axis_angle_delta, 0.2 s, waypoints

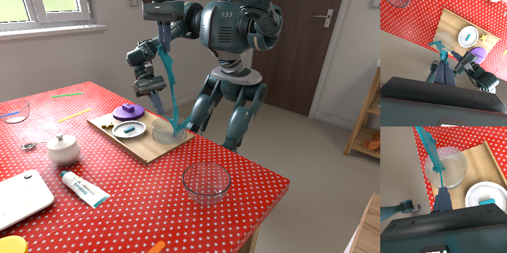R 558 92 827, 8 62 -78, 99 -13 0, 0. L 581 161 1059, 0 1 -100, 15 -99 -1, 0. Base. Camera 1056 683 1196, -65 -58 -50, -67 74 0

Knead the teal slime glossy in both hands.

right position: 1.3 1.8 0.3; rotation: 0.25 -0.56 -0.79 0.1; gripper: 0.2
left position: 0.0 0.0 0.0; gripper: 0.3
